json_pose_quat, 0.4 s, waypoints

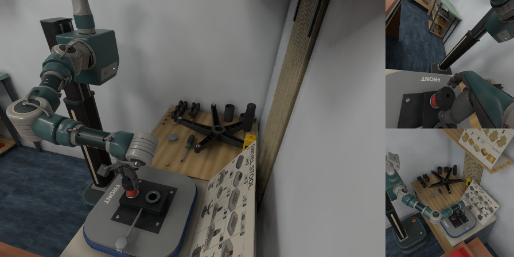R 426 -421 878, 1 1 -100, -82 57 0, 66, tips 15 6 124, 23 87 125, 6 88 126, -10 40 66, -22 39 59. Base. Camera 741 -842 1429, -20 80 -57, 97 25 2
{"arm": {"position": [0.426, -0.421, 0.878], "rotation": [0.005, -0.465, 0.885, 0.004], "gripper": 0.066, "thumb": [0.015, 0.006, 0.124], "index": [0.023, 0.087, 0.125], "middle": [0.006, 0.088, 0.126], "ring": [-0.010, 0.040, 0.066], "little": [-0.022, 0.039, 0.059]}, "base": [0.000, 0.000, 0.000]}

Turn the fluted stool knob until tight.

{"arm": {"position": [0.425, -0.423, 0.877], "rotation": [0.001, -0.497, 0.868, 0.001], "little": [-0.021, 0.039, 0.059]}}
